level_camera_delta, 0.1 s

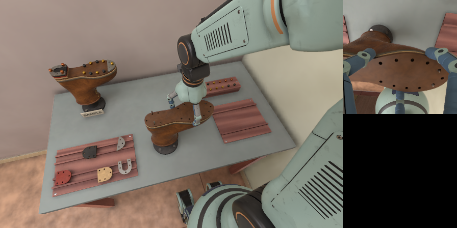R 60 501 316, 0 100 0, 98 0 -17, 101, tips 0 -55 147, 50 28 147, -54 32 146. Base. Head -14 60. Camera 747, 0 86 50, 100 0 0

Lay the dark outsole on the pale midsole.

R500500500500500500502t500498500i502501500m498502500 B500500500
